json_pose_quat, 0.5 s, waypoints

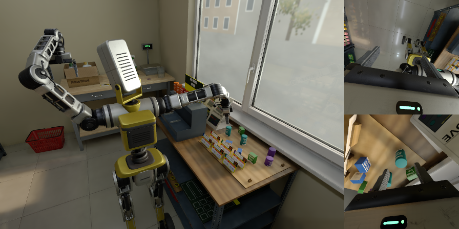R 77 -747 145, -14 -17 -98, 78 -62 0, 68. L 271 298 584, 0 0 -100, 0 -100 0, 110. Base. Camera -873 173 874, 80 -37 -48, -42 -91 0
{"right": {"position": [0.077, -0.747, 0.145], "rotation": [0.048, 0.896, 0.431, -0.100], "gripper": 0.068}, "left": {"position": [0.271, 0.298, 0.584], "rotation": [0.000, 1.000, 0.000, 0.000], "gripper": 0.110}, "base": [0.000, 0.000, 0.000]}

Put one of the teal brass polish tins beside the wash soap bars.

{"right": {"position": [0.063, -0.759, 0.079], "rotation": [0.054, 0.892, 0.438, -0.101]}}
